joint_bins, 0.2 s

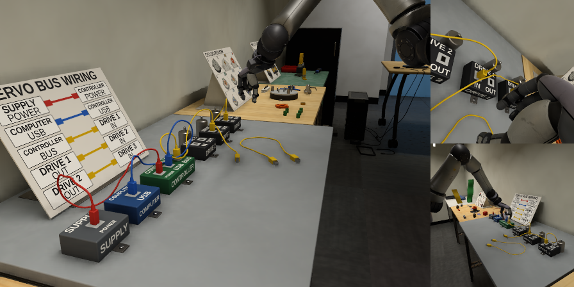R joints 158 30 -11 115 -93 -47 110, 435 -399 999, -8 -8 -99, 44 -90 4, 21, tips 12 16 104, 12 63 105, 6 36 62, -8 34 56. Torso joints 793. Base. Camera 735 638 1209, -18 -93 -31, -98 19 0

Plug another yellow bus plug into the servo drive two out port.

138 152 115 131 80 165 128 67 128 128 128 128 128 128 128 128 128 128 128 128 128 128 128 128
